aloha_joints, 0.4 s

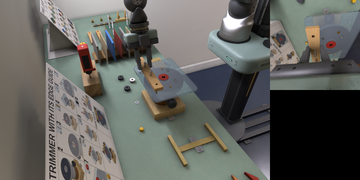R joints -24 36 -18 85 35 62 82, 607 195 191, 0 34 -94, -100 1 0, 29. Torso joints 527. Base. Camera 837 805 641, -22 -72 -66, -94 33 -5
[-0.421, 0.628, -0.319, 1.485, 0.612, 1.074, 1.436, 0.26, 0.527, 0.000, 0.000, 0.000]

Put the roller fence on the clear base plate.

[-0.416, 0.638, -0.314, 1.484, 0.615, 1.068, 1.424, 0.00, 0.527, 0.000, 0.000, 0.000]
